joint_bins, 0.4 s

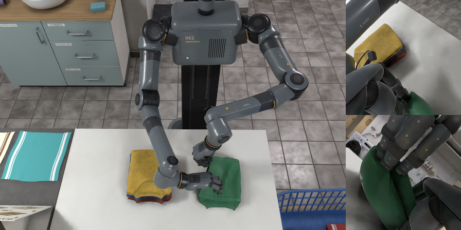R joints 43 13 -17 59 90 -73 -80, 635 18 40, 6 52 -85, -4 85 52, 35, tips 17 18 124, 26 70 125, 6 71 125, -15 70 121. L joints 70 38 -68 97 85 -75 -21, 540 1 106, 0 36 -93, 1 93 36, 0, tips 14 -39 123, 24 -51 125, 6 -53 125, -13 -48 121. Torso joints 718. Base. Camera 1210 -100 1284, -60 -3 -80, -1 100 -3

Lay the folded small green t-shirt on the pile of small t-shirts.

128 129 129 127 129 127 127 56 128 133 128 128 124 128 128 122 128 128 124 128 128 128 128 128 128 128 128 0 128 128 128 128 128 128 128 128 128 128 128 128 128 128 128 128
